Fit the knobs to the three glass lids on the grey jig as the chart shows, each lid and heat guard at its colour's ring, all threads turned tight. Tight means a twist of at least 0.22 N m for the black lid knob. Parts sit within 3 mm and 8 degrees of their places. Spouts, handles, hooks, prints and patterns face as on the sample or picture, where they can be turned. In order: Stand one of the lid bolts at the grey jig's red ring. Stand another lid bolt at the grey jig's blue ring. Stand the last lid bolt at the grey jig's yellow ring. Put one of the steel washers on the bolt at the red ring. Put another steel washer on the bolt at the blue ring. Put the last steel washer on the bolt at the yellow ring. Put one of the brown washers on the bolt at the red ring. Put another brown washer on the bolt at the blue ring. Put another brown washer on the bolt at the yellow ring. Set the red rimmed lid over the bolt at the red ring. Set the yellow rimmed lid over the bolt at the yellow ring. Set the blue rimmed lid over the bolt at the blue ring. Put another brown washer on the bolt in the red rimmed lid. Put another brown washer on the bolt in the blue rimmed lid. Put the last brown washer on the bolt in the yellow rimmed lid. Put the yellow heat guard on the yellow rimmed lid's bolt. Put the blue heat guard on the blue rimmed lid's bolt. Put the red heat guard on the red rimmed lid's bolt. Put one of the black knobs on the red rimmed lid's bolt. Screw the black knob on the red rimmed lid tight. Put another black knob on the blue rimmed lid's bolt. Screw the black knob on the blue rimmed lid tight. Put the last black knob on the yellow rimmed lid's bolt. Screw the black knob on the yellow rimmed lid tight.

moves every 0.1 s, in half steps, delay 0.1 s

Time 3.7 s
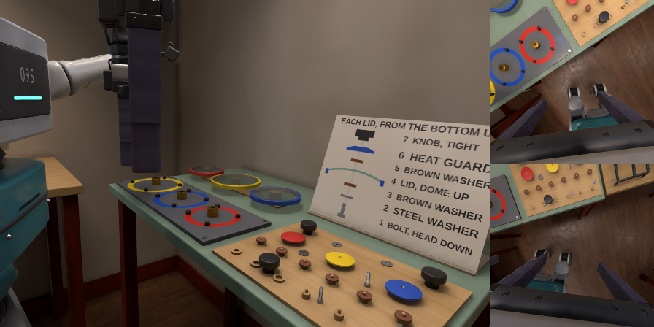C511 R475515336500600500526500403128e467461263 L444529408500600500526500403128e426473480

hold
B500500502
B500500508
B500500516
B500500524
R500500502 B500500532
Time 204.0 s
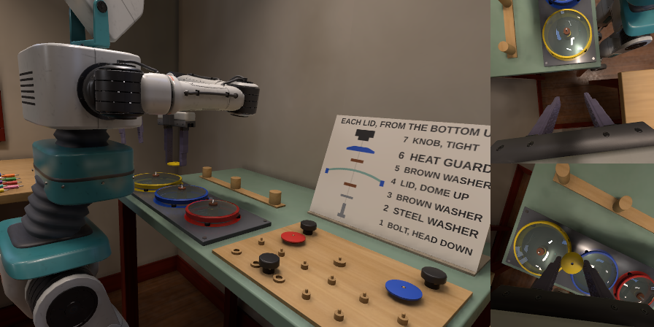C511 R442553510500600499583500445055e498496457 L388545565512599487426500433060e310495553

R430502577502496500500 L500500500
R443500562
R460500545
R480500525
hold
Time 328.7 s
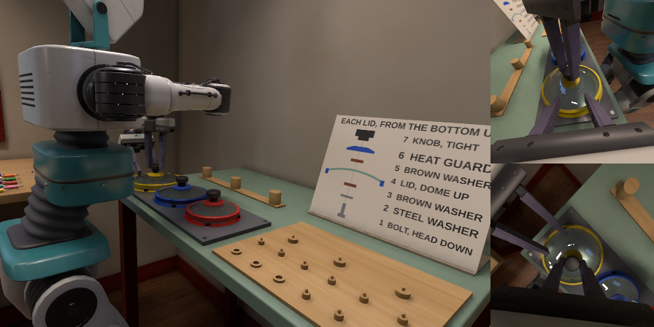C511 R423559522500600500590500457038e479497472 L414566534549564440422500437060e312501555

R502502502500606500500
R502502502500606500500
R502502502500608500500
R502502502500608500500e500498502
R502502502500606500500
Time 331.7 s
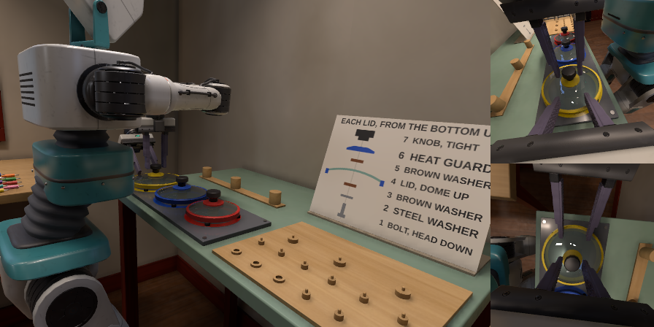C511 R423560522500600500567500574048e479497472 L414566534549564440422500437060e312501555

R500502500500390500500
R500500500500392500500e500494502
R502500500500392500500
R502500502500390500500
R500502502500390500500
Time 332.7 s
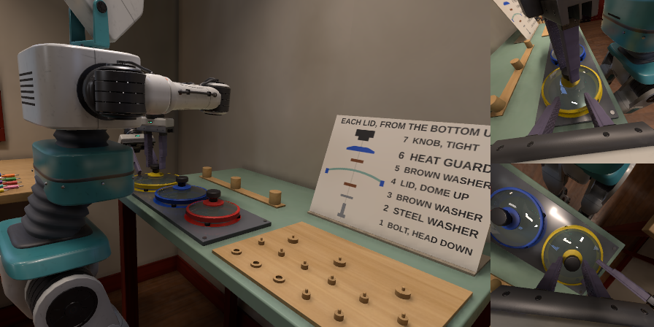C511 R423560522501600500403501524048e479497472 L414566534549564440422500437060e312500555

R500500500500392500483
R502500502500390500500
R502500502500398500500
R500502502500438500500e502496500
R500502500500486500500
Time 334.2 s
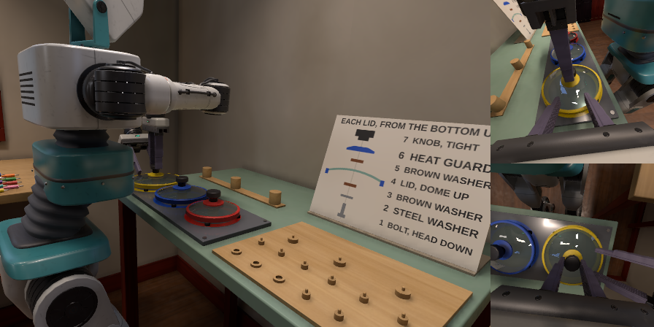C511 R424560522501600499446501584038e479497472 L414566534549564440422500437060e312500555

R500502502502608500500
R500502502502608500500
R500502502500610500500e502498500
R500502502500610500500
R500502502500608500500 L498508502
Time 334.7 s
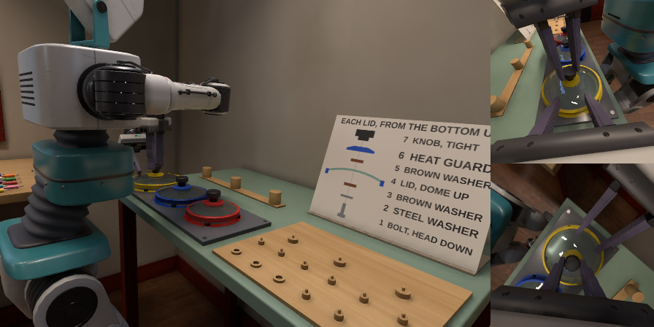C511 R423560522500600499544501590038e479497472 L414566534549564440422500437060e312500555

R502502502502608500500
R502502502502608500500e504498500
R502502502500608500500
R502502502500610498500
R502502502500610498500
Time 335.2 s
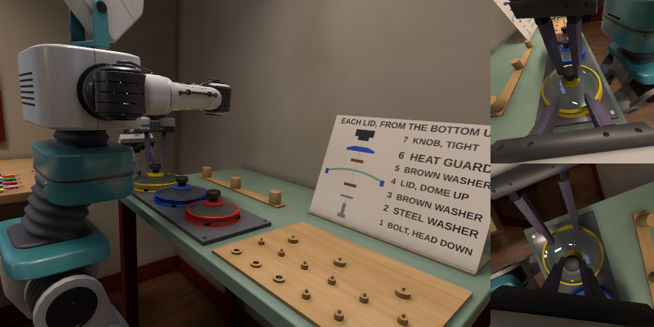C511 R423560522499600500600501498038e480497472 L414566534549564440422500437060e312501555

R502502502500608500500e502496500
R502502502500608500500
R502502500500610500500
R502502500500610500500
R502502500498608500500e500496502
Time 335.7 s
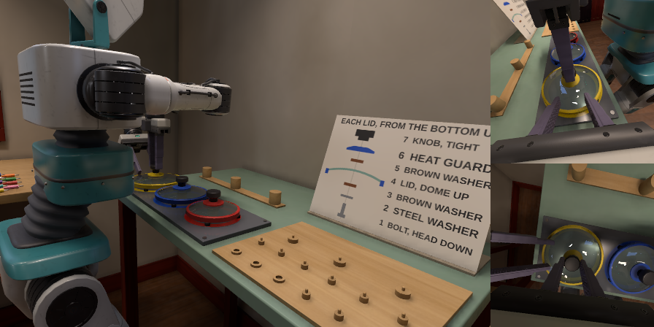C511 R423560522499600501550501414038e480498472 L414566534549564440422500437060e312500555

R502502500498608500500
R502502500498608498500
R500502500500602498510
R500502500500568500500
R500502500500528500500
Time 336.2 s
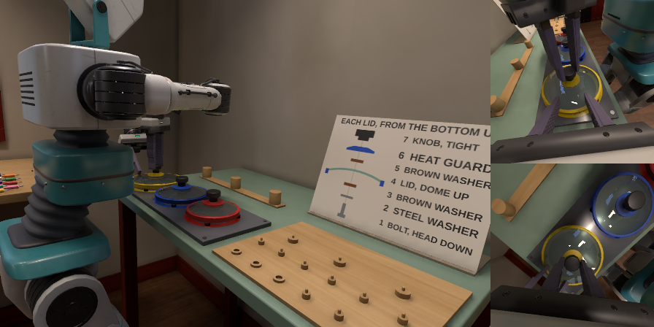C511 R423560522500600501467501406038e479497472 L414566534549564440422500437060e312500555

R500502500498508500500
hold
hold
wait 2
R500500502500454500500e502494500
R500500502500408500500
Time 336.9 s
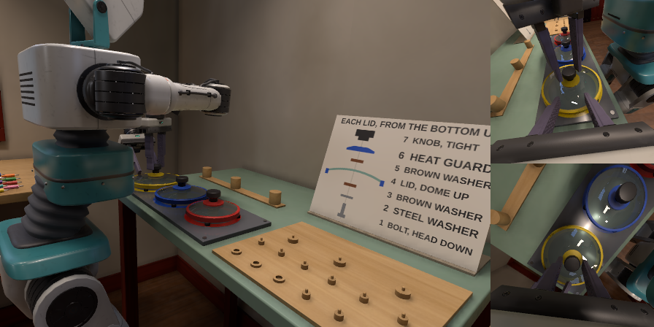C511 R423560522500600500465500406048e479497472 L414566534549564440422500437060e312500555

R502500500500392500500
R500500500500392500500
R500500502500390500500
R500500502500390500500e502496500
R500500500498392500500
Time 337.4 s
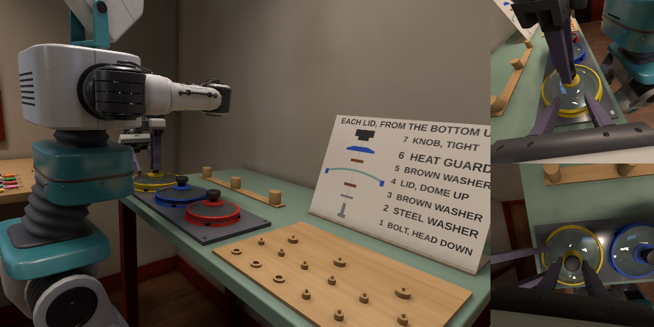C511 R423560522500600501561501421048e480497472 L414566534549564440422500437060e312500555

R500500500498392500500
R500502500500390500500
R500502500500390500500
R500500502500392500500e500496502
R500500502500392500500
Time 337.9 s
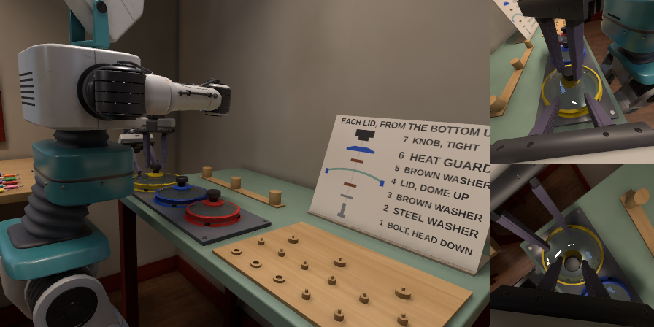C511 R423560522500600500600500502048e479498472 L414566534549564440422500437060e312500555

R500500500500390500500
R500500500500390500500
R500500502500390500500e500496502
R500500502500390500500
R502500500500392500500
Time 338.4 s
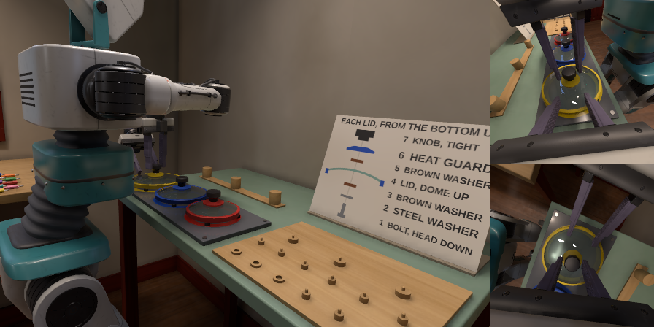C511 R423560522500600500540500591048e479497472 L414566534549564440422500437060e312501555

R500502500500392500500
R500502500500390500500
R500500502500390500500e500496502
R500500502500392500500
R500500502500392500500
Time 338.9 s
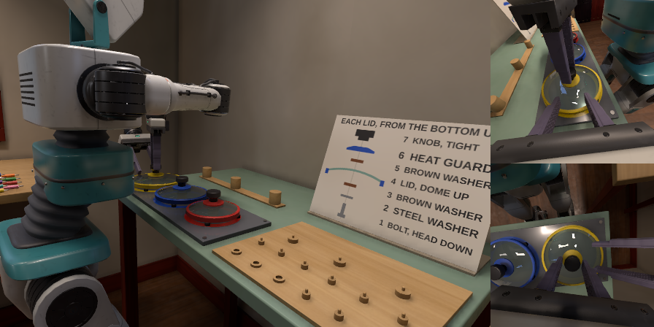C511 R423560522500600499451501587048e479497472 L414566534549564440422500437060e312501555

R500500500500390500500
R502500500500390500500e502496500
R502502500500392500500
R500502502500392500483
R500500502500390500500
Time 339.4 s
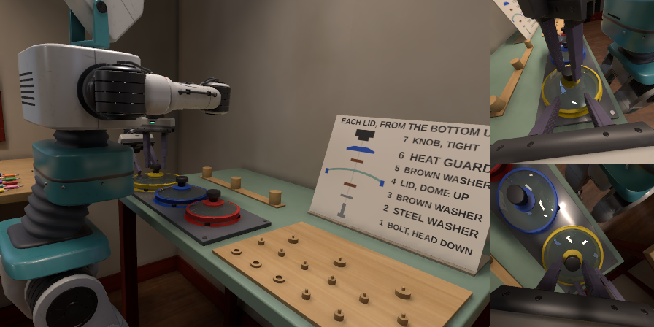C511 R424560522501600500400501493048e479497472 L414566534549564440422500437060e312500555

R500500502500398500500
R500500500500438500500e502496500
R500502500500486502500
R500502500500542502500
R500502500500586500500
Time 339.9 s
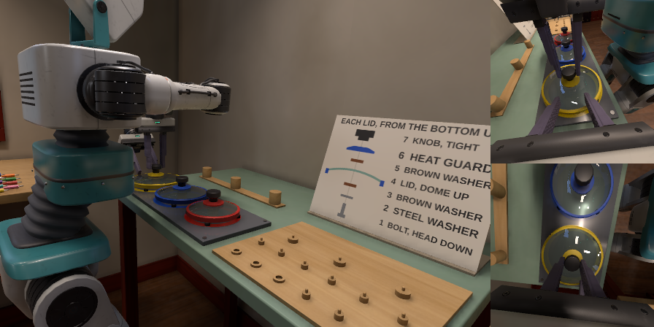C511 R423560522500600501418500443038e479497472 L414566534549564440422500437060e312500555

R500502500500606500490e498496502 Le500502500
R500502500500608500500
R500502500500608500500
R500502500500608502500
R500502500500608502500e500500502
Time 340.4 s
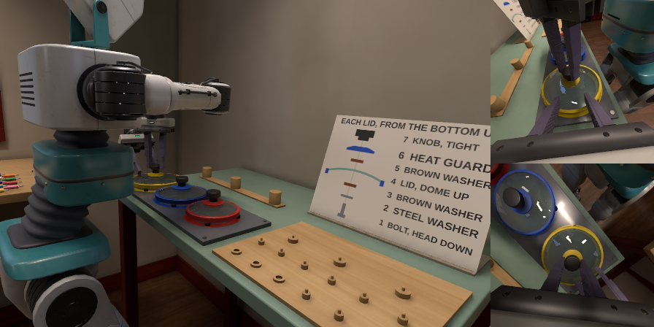C511 R424560522501600500407501537038e479497472 L414566534549564440422500437060e312501555

R500502502500608500500
R500502502500610500500
R500502502500610500500e502500500
R500502502500608500500
R500502502500608500500
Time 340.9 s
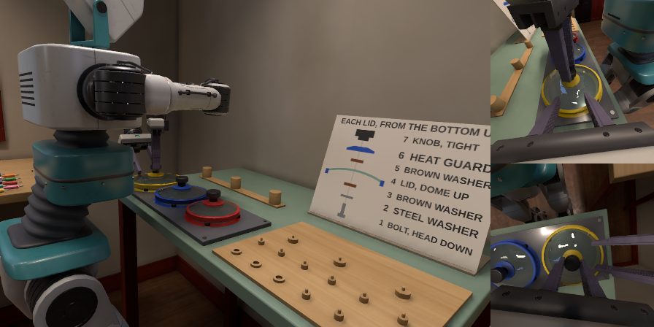C511 R424560522500600499484501599038e479497472 L414566534549564440422500437060e312501555

R500502502502608500500e502500500
R500502502502608500500
R500502502500608500500
R500502502500610500500e502500500
R500502502500610500500
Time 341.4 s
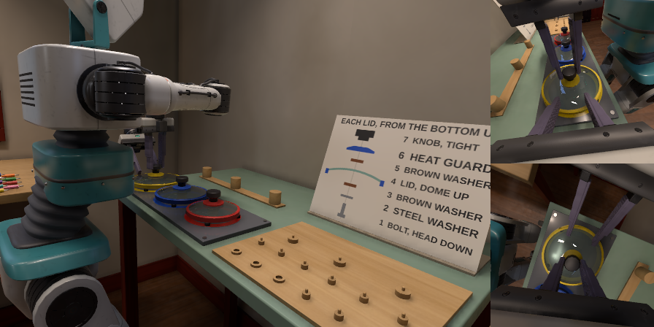C511 R423560522500600499569501573038e479498472 L414566534549564440422500437060e312501555

R502502502500608500500
R502502502500608500500e502500500
R502502502500608500500
R502502502500608498500
R502502502500610498500e500498502
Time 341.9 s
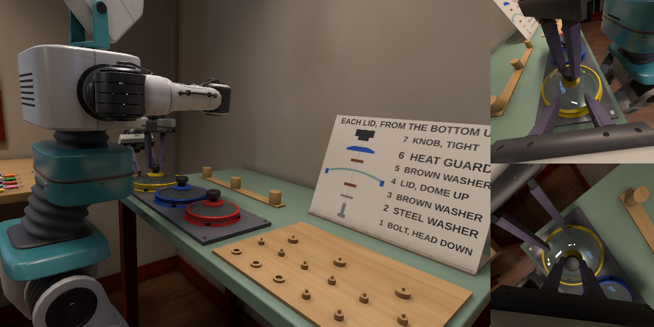C511 R423560522499600500595501469038e479498472 L414566534549564440422500437060e312501555

R502502502500610498500
R502502502500608500500
R502502500500608500500e502498500
R502502500500608500500
R502502500500610498500
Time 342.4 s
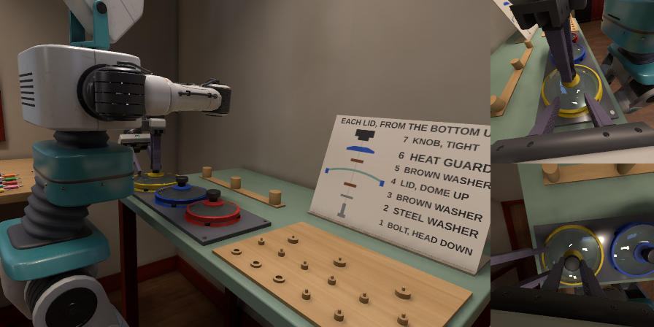C511 R423560522499600500533501405038e480498472 L414566534549564440422500437060e312501555

R502502500500602500510
R502502500500566500500e500498502
R502502500498530500500
hold
hold
